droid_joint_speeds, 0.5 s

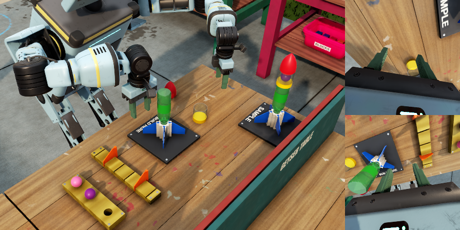R joints 144 37 -104 100 -69 89 70, 499 -178 226, -1 0 -100, -17 -99 0, 49. L joints 126 43 -96 90 95 -88 96, 562 254 133, 1 0 -100, 75 -66 1, 70. Torso joints 391. Base. Camera 1185 -928 1105, -44 60 -66, 80 61 2

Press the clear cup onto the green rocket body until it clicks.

[-0.08, 0.52, -0.18, 0.14, -0.25, -0.08, -0.34, 0.55, -0.08, -0.37, 0.01, 0.01, -0.05, 0.08, 0.37, 0.36, -0.002, 0.000, 0.000, 0.000]
